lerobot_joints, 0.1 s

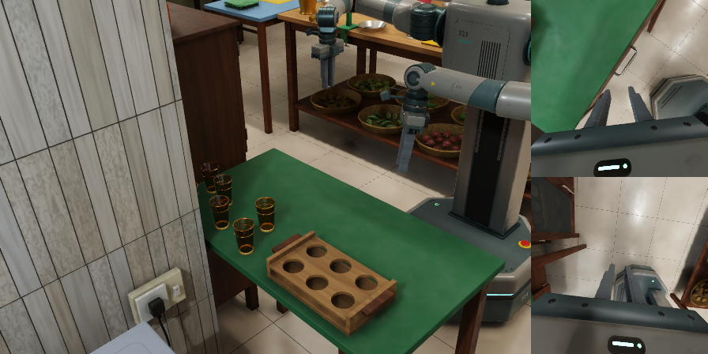R joints 87 106 -83 138 -86 92 -58, 291 -510 867, 0 1 -100, -100 1 0, 22. L joints 90 26 -89 113 80 -89 40, 573 55 854, 19 -2 -98, -72 -68 -13, 41. Torso joints 588. Base. Camera 1695 837 1648, -53 -67 -52, -76 65 -7
{"right_j1.pos": 87.1, "right_j2.pos": 105.8, "right_j3.pos": -82.8, "right_j4.pos": 137.7, "right_j5.pos": -86.2, "right_j6.pos": 92.0, "right_j7.pos": -57.5, "right_grip.pos": 17, "left_j1.pos": 90.1, "left_j2.pos": 25.6, "left_j3.pos": -89.2, "left_j4.pos": 112.5, "left_j5.pos": 79.5, "left_j6.pos": -89.1, "left_j7.pos": 39.8, "left_grip.pos": 32, "t1.pos": 588.0, "forward.pos": 0.0, "left.pos": 0.0, "turn_left.pos": 0.0}

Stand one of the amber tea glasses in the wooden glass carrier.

{"right_j1.pos": 87.1, "right_j2.pos": 105.8, "right_j3.pos": -82.8, "right_j4.pos": 137.7, "right_j5.pos": -86.2, "right_j6.pos": 92.0, "right_j7.pos": -57.6, "right_grip.pos": 17, "left_j1.pos": 91.5, "left_j2.pos": 27.9, "left_j3.pos": -87.5, "left_j4.pos": 112.9, "left_j5.pos": 80.6, "left_j6.pos": -90.8, "left_j7.pos": 49.0, "left_grip.pos": 36, "t1.pos": 587.8, "forward.pos": 0.2, "left.pos": 0.0, "turn_left.pos": 0.0}
